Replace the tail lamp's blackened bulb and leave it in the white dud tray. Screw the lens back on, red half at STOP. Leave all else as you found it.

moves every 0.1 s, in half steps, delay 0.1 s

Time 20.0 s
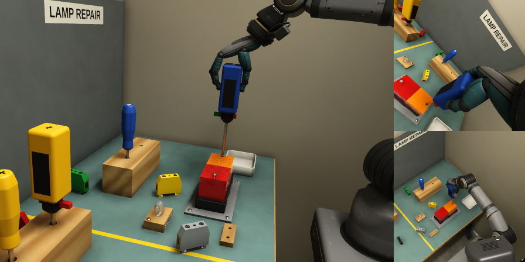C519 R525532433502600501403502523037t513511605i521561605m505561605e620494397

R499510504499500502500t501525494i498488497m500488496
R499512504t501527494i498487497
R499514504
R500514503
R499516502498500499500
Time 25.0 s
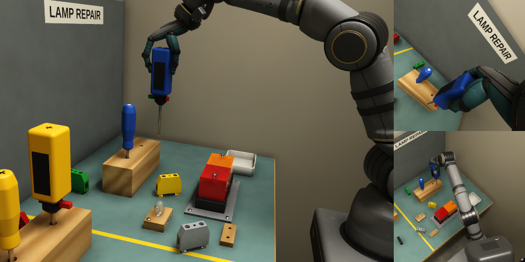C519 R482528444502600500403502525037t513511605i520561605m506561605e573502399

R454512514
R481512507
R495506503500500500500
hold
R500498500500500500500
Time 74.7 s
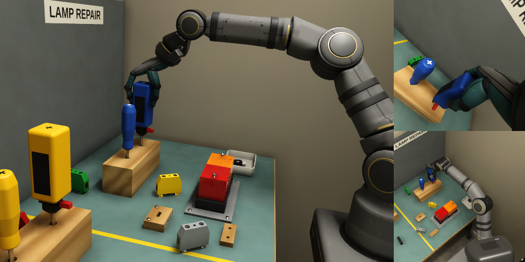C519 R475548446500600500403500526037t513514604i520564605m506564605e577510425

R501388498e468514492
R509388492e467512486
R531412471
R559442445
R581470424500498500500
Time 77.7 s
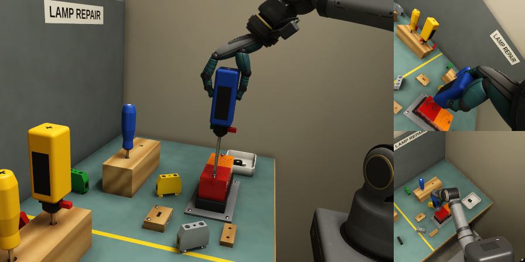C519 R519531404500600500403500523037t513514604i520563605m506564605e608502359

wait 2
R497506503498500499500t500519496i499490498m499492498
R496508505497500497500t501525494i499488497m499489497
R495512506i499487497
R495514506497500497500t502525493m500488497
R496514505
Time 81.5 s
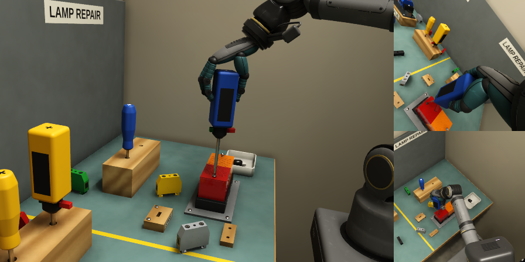C519 R519533405502600499400502501036t509514604i519562605m505564605e607499365

R499500502500470500500t510516498i499494499
R499494502m500494499e487498503
R499484502t506515498m500495499
R499474507500502500500
R508468535500516500500t503515498i500492499
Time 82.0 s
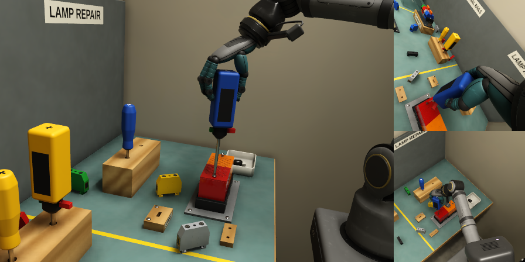C519 R519532405502600500402502481037t516513605i519563605m504563606e604497367

R514466568500530500500t502514497e476502498
R522472596500540500500t499514497e469502503
R521484606500542500500
R521486606500544500500t497513497
R521488600500542500500
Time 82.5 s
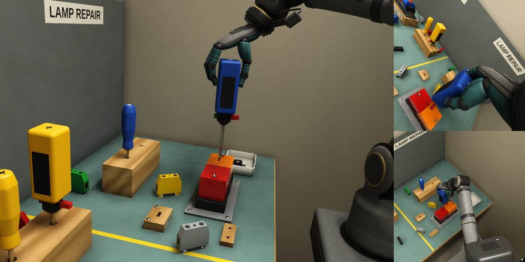C519 R522527419502600499400502501037t518514605i519564606m504563606e600498368

R516496578500532500500
R510502550500520500500t498514498
R504506524
R501506508
R499506502
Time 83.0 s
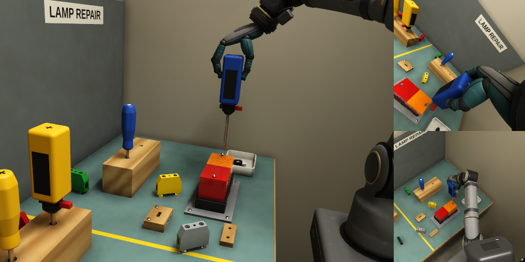C519 R525526434501600498403502523037t515513604i519563606m504563606e597497372

Rt498514498i500493499m501494498
hold
hold
hold
R499500502
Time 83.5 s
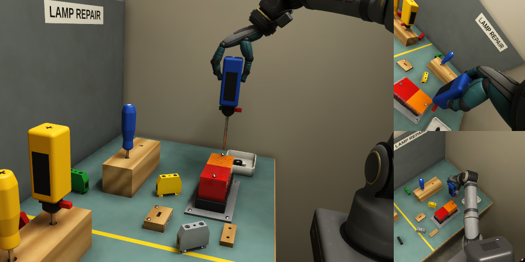C519 R525527434501600498403502523037t513513605i520563606m506564606e597497371

R497502503
hold
hold
hold
R500502500
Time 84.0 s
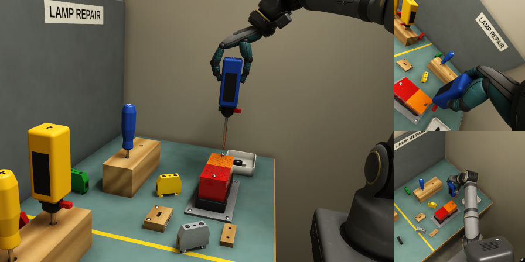C519 R525527434501600498403502523037t512513605i520563606m506564606e597497372

R498506499
R498510499
R498510499
R499510502
R500510503
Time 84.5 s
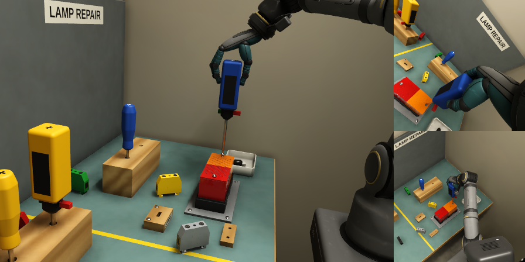C519 R525529434501600498403502523037t512513605i520563606m506564606e597497371

hold
hold
hold
R500506500t501517497i499492498m499492498
R502510501t502524494i499488497m499488496
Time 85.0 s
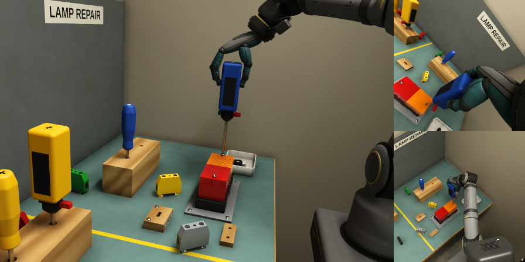C519 R525530434501600499403502523037t512513605i520563606m506564605e597497371

R503514500500500503500t502526493i499488497m499487496e495504488
R502516501i499488497e491506485
R502516501
hold
hold
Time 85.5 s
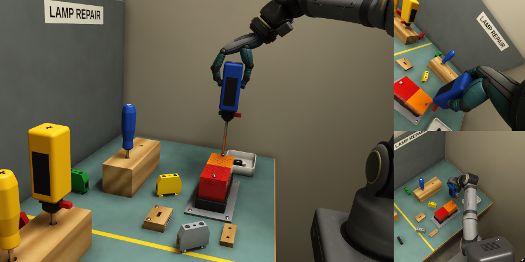C519 R525531434500600499403500523036t512514604i520562605m505563605e596498369

R499516502
hold
hold
hold
hold
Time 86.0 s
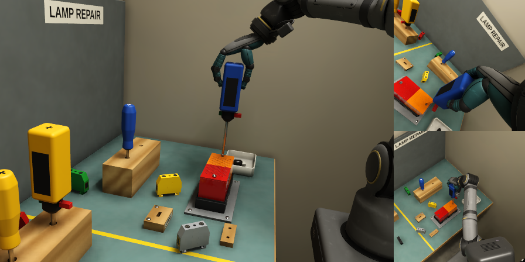C519 R526531434500600499403500523036t512514604i519562605m505563605e596498369

R499516502
hold
hold
hold
hold
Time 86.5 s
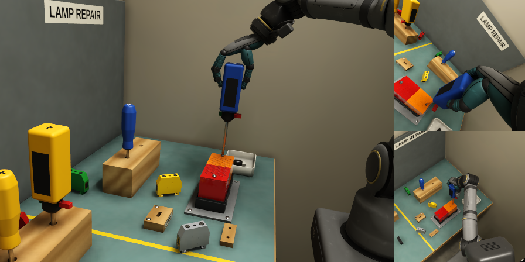C519 R526531434500600499403500523036t512514604i519562605m505563605e596498368

hold
hold
hold
hold
hold
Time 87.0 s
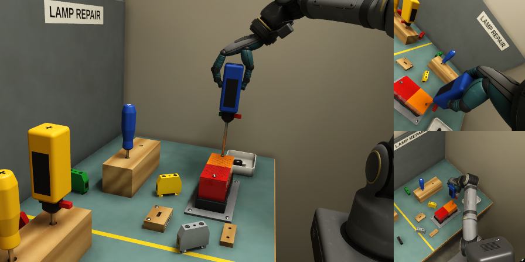C519 R526531434500600499403500523036t512514604i519562605m505563605e596498368

hold
Rt507526494i499489498
Rt512527494m499486497
Rt517527494i498492499m498485496
hold
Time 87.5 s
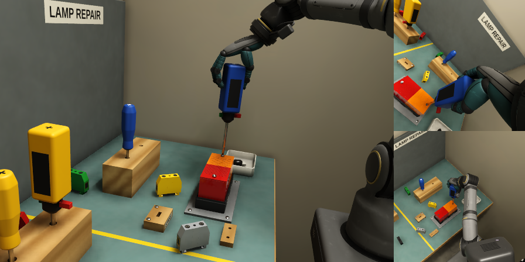C519 R526532434499600499402500521035t501514603i520559604m507565605e596498369

Rt520527494
hold
R497510503500502497500t521526494m497486496
R497510503500490497500t520523496i498493499m497487497
R497510503500474497500t519521497i498494499m497488498
R497508503498464499500t518519497i498495499m497489498e496490530
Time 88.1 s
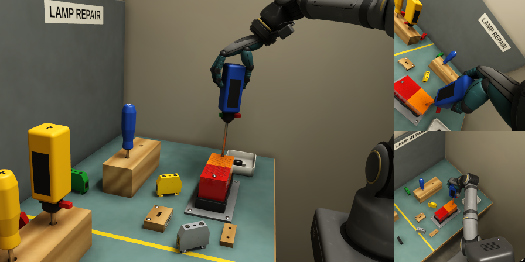C519 R526532434500600499402500519036t503514603i520559605m507565605e596497370

R499508502498458499500t516518497m498490498e490492534
R499508502498458499500t514518497i499495499m499491498e489492535
R497506500498458499500t512517498e498492540
R497500500498472499500
R497494500t507516498m500493499
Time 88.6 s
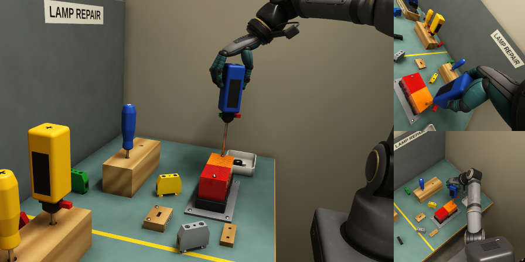C519 R526531434500600499401500488037t513513604i519562605m505563605e595495378

R497480500
R487470503500504500500
R450472513500514500500t503515497
R412478521501526498500e514488592
R392492527501532498500t499515498e531494648
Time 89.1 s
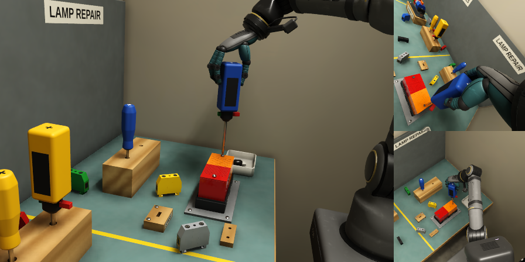C519 R523528435501600499401501484037t519513605i519563605m505563606e596494383

R389492528500532503500t498514498m500494498
R386488528501532506500t497514498
R376492530501534506500
R365500531500536503500t497514498
R364504530502536501500
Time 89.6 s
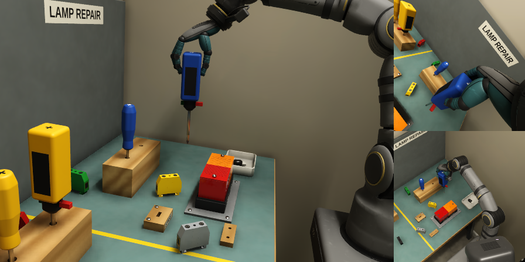C519 R500526441501600498400501507037t517513605i519563605m505563606e596497414

R377506526502534501500t497514497i500493499
R401510519502528501500e386570512
R434512513502520501500e421554505
R467514509e461532507
R489510504
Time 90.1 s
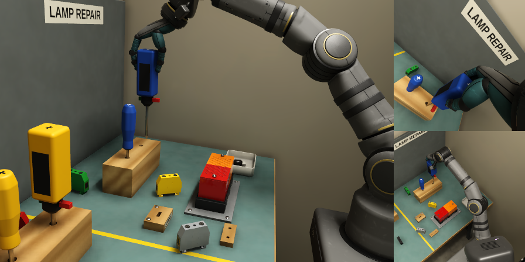C519 R476528447500600498404501530037t514513605i519563605m505564606e571512422

hold
hold
Rt498514498
hold
hold
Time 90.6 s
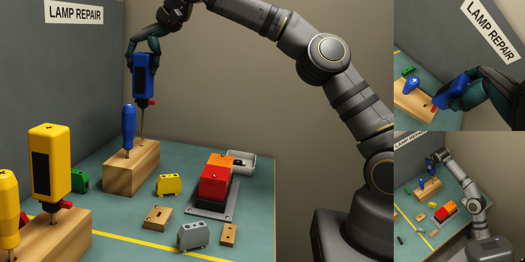C519 R474530447500600498405500531037t513513604i519563605m505564606e570513423

R501506498500500503500
R504516498501500506500
R504524498
R503526500
R501524498
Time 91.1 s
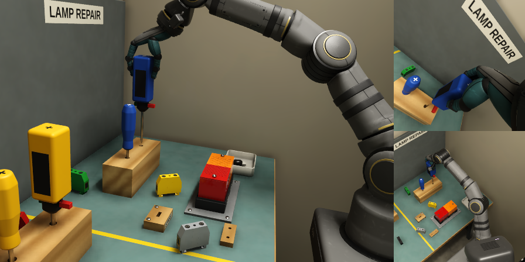C519 R474532447497600499405498531037t512513605i519562605m505564606e573511424

R500526500
R499532502
R497538503
R499538504t503514498
hold
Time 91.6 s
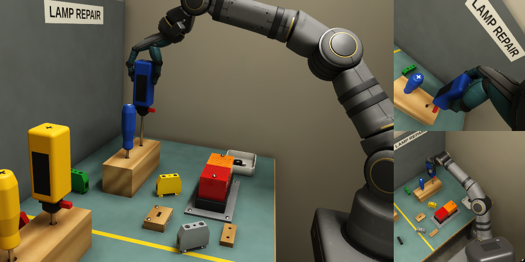C519 R475537446497600499405498531037t511513604i519562605m505564605e576510425

hold
hold
hold
R499512502t500515498
R500528500
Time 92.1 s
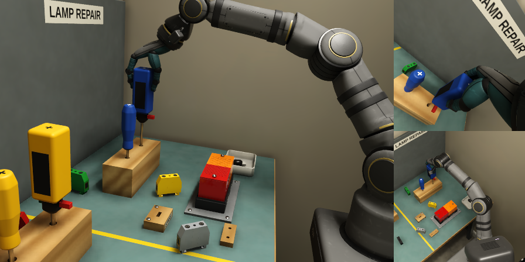C519 R475539447497600499405498531037t512513605i519562605m505564605e576510425

R500540500
R500540500
R500534500
R502526501
Rt499514498i500493499
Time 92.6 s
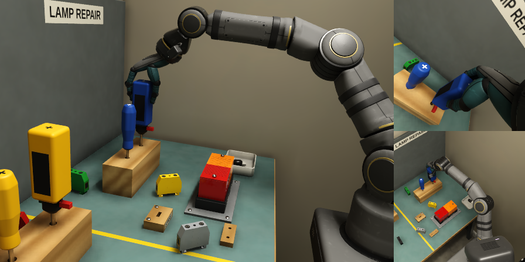C519 R474547447497600499405498531037t512513605i519562606m505564606e578510427

hold
R500498500
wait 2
Rt500507499i500497499m500496499
Rt501500500i499500500m500499500
R500496500t500499500i500501500m500501500
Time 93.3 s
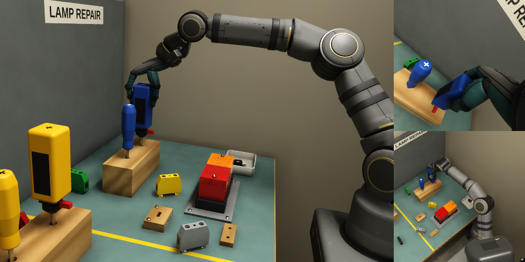C519 R474549447497600499405498531037t511513605i520562606m505564606e578510427

R500490500t500499500i500502500m500502500
R500466500501494498500t500499500i500502500m500503500
R503442500501490496500t500498500i500503500m500503500
R515426497501486496500t501493500i500509500m500508500
R535428492501488496500t501488500i500514500m500512500
